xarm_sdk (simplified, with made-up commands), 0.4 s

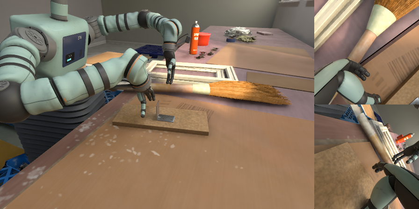R 526 -235 36, 21 -8 -97, 1 100 -8, 81, tips 13 -31 89, 18 110 90, 4 110 91. L 583 -60 96, -3 -84 -54, -2 -54 84, 45, tips 13 -11 105, 18 -68 105, 3 -68 106. Camera 641 -780 362, -13 87 -48, 99 16 1
right.set_servo_cartesian([525.9, -235.0, 36.4, -175.1, 12.0, -179.8])
right.set_gripper_position(850)
right.move_thumb(12.9, -31.0, 89.4)
right.move_index(17.6, 109.9, 89.6)
right.move_middle(3.7, 110.3, 90.7)
left.set_servo_cartesian([582.6, -60.1, 96.4, 122.8, -0.2, -2.1])
left.set_gripper_position(472)
left.move_thumb(12.6, -10.7, 104.6)
left.move_index(17.7, -67.9, 105.3)
left.move_middle(3.0, -68.3, 105.5)

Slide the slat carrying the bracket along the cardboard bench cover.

right.set_servo_cartesian([524.3, -234.8, 9.9, -175.6, 12.2, -179.5])
right.move_thumb(12.2, -30.7, 89.3)
right.move_index(17.5, 109.7, 89.5)
right.move_middle(3.7, 110.4, 90.3)
left.set_servo_cartesian([582.6, -60.2, 96.3, 122.8, -0.2, -2.1])
left.move_thumb(12.7, -10.4, 104.6)
left.move_index(17.7, -68.3, 105.3)
left.move_middle(3.0, -68.4, 105.5)
